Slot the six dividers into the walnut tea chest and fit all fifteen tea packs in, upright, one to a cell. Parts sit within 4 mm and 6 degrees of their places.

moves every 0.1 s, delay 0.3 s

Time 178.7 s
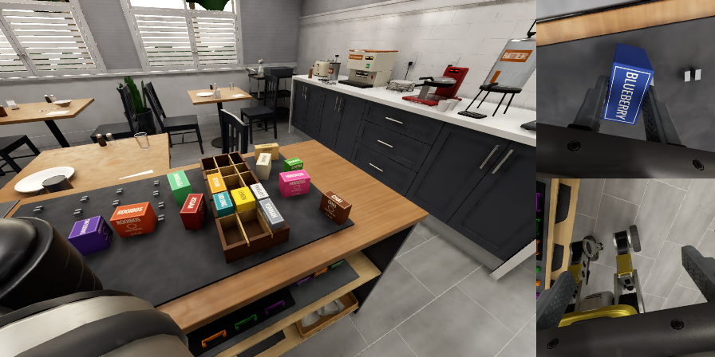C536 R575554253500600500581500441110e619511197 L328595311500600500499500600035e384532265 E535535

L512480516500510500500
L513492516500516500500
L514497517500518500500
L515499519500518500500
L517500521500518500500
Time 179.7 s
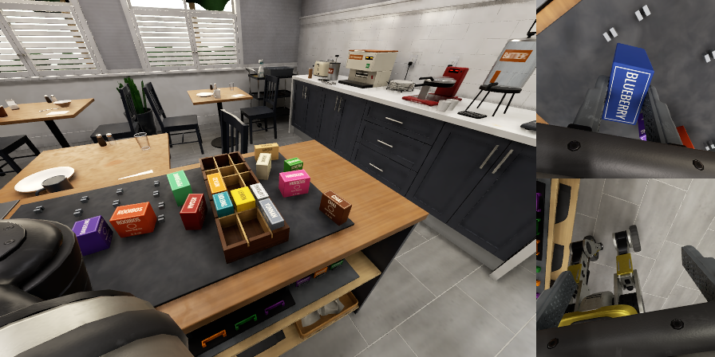C536 R574554253500600500581500441110e619511197 L341576326500600500540500592035e384523268 E535535

L517500521500517500500
L516500519500515500500
L512500515500512500500
L508500510501509500500
L504500505
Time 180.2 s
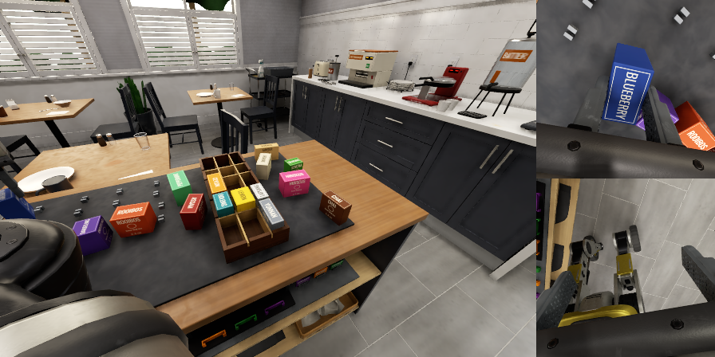C536 R574554253500600500581500441110e619511197 L351576338500600500568500573035e385523274 E535535

L501499502500501500500
hold
L500500500
B500500499
B500500492
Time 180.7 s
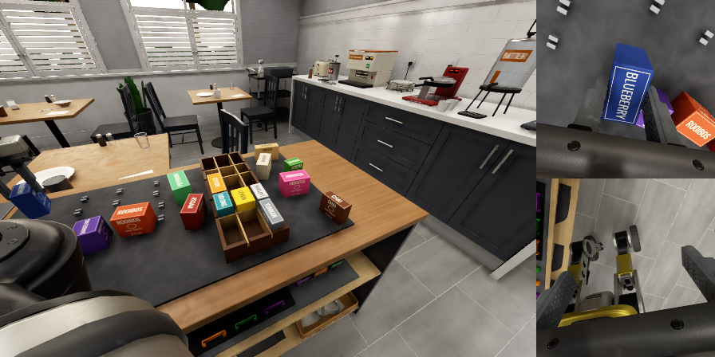C536 R575554253500600500581500441110e619511197 L355576343500600500578500563035e385523277 E535535

B500500480
L501500501 B500500466
B500500453
R501500499 L501500501 B500500442
B500500434
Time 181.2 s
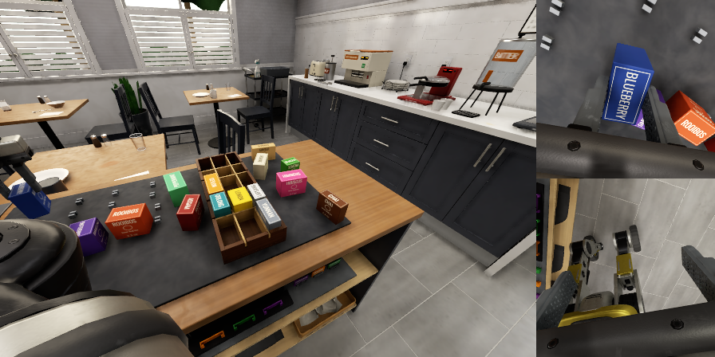C536 R575554253500600500581500441110e619511197 L355576343500600500578500563035e386523277 E535535

L501499500500501500500 B500500429
B500500427
L500500500 B500500429
B500500433
B500500440
